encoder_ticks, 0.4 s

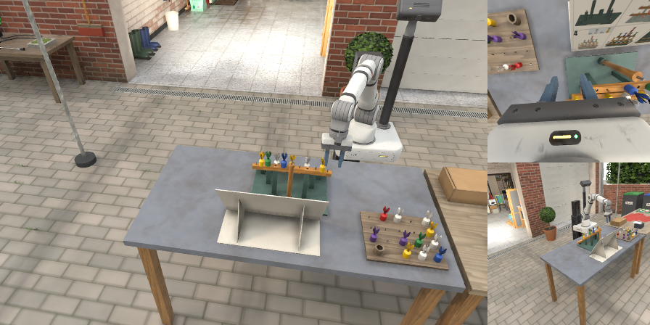R joints 24 29 72 2 73 -21, 631 -240 294, 11 -1 -99, -5 -100 0, 42. Torso joints 422. Base. Camera 1704 -461 1126, -78 -10 -62, -12 99 -1
2316,2373,2866,2073,2883,1809,42,422,0,0,2048

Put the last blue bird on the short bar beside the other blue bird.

2209,2383,2911,2071,2792,1913,42,422,0,0,2048
